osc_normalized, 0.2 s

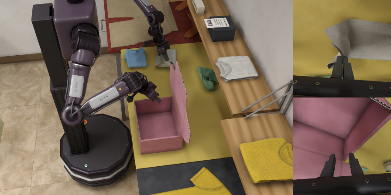R 378 -287 170, 51 12 -85, -43 89 -13, 31. L 516 93 85, 32 -10 -94, 24 97 -2, 2. Base. Camera 153 -1335 1397, 11 65 -75, 98 -17 -1

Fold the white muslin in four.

[0.000, 0.000, 0.000, 0.000, 0.000, 0.000, 0.44, 0.024, 0.105, 0.057, -0.060, 0.012, -0.010, 0.93, 0.000, 0.000, 0.000]
